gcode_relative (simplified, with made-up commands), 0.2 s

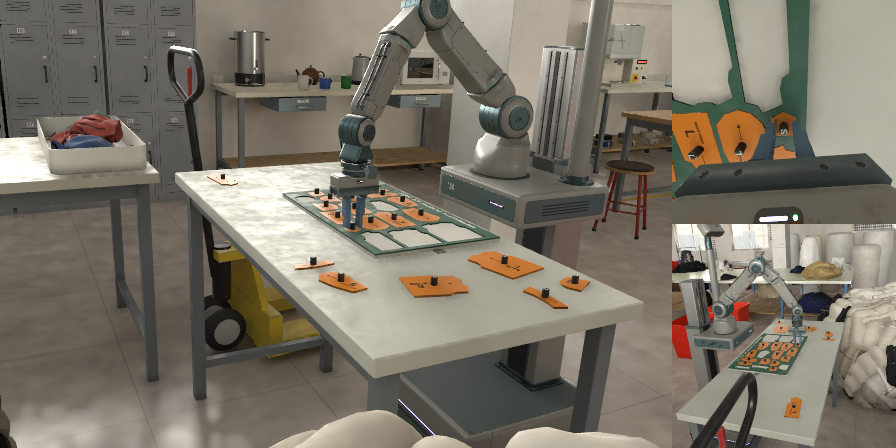R 546 59 851, 0 0 -100, 100 5 0, 24. Base. Camera 1275 1430 1329, -43 -85 -30, -90 44 4

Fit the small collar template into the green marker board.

G91 G1 X3.5 Y3.5 Z14.1 A0.0 B0.0 C0.0 S31.5
